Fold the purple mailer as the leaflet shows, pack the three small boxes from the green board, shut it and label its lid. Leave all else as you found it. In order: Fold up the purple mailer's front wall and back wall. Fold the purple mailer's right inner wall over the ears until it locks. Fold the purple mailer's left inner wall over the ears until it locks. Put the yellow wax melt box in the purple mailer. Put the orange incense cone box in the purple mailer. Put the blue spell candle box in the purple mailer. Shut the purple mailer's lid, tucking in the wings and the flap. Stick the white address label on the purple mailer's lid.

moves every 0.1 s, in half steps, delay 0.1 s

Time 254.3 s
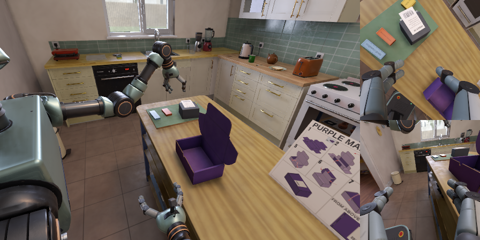C531 R481640346461517590592505539112t500435645i512564647m488564647e452641237 L496587480530592526590481461065t500542645i512460647m488460647e432589426

R444550414505506496500 L470402558508470512500
R451542426504504498500 L475416550508474507500
R456538437504504498500 L479426543509478505500
R469528453503502496500 L482446533507484506500
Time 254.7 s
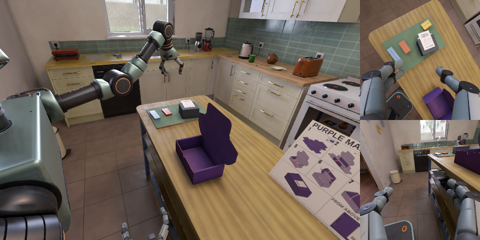C531 R470650329465515592593502536112t500435645i512564647m488564647e449621212 L490568492517592536597489480065t500542645i512460647m488460647e433564428

R484512476 L489472514
R495502494
L500502500
hold
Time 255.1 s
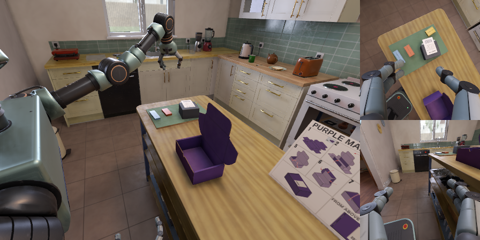C531 R467653324466514593594500535112t500435645i512564647m488564647e448614207 L489563495513591538599492485065t500542645i512460647m488460647e432552426

hold
hold
R497496499 L495498498
hold
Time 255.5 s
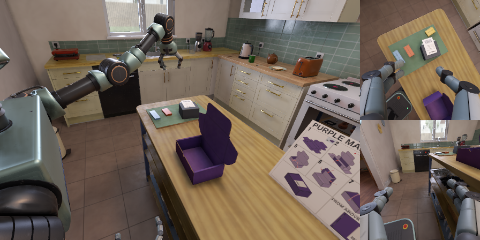C531 R467652324465514593594500535112t500435645i512564647m488564647e448614207 L489563495514591539598492485065t500542645i512460647m488460647e432552426

hold
hold
L495490489500502487500
L492482479500506476500
L492482475498508472500
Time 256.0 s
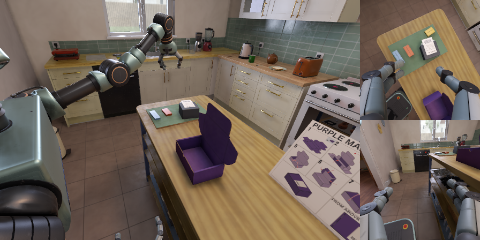C531 R467652324465514593594500535112t500435645i512564647m488564647e449614207 L489562494517591539598489484065t500542645i512460647m488460647e432556427

L494482478497506475500
L495488485499504483500
hold
hold
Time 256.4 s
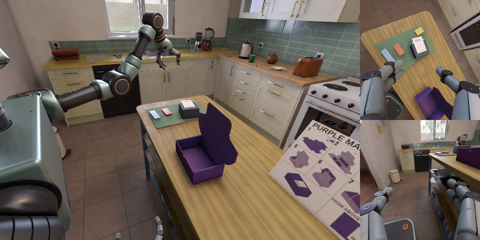C531 R467652324465514593594500535112t500435645i512564647m488564647e449614207 L488559490534587537594472480065t500542645i512460647m488460647e431567431

hold
hold
hold
R497494499 L497492499
R497482499e496488502 L497482499e500480500
